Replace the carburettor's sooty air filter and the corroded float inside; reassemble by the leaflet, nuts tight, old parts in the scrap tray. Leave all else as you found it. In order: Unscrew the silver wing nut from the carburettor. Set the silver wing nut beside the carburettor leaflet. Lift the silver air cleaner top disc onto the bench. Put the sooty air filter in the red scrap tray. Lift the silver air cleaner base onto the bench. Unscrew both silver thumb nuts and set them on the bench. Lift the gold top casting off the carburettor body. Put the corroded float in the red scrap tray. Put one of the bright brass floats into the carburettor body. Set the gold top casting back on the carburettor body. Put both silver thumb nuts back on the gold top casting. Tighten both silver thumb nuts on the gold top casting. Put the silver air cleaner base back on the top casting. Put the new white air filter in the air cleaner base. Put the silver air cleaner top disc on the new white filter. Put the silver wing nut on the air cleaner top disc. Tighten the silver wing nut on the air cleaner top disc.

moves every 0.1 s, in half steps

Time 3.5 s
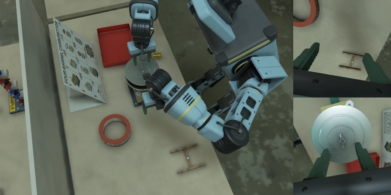C562 R491743425500600500404500473052e505685502 L508746368500600500596500529090e568712326

R500502500500544500500
R500504500498564499500e496504502
R498504499498578499500
R497506500498586499500e500500500
R500506500498588499500e499502502
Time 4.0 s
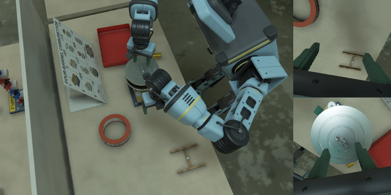C562 R490744425500600500408500540052e505685502 L508746368500600500596500529090e568712326

R502506501498586499500
R500506500500588500500e499502502
R500506500500588500500
R500506500498588499500e498502499
R500504500498588499500e497504500
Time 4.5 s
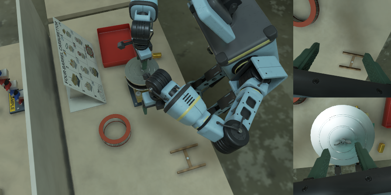C562 R491746425500600499469501595052e505685502 L508746368500600500596500529090e568712326

R500506500500586500500
R500506500500588500500e497504500
R500506500498588499500
R499506502498588499500e497502500
R500504500500586500500
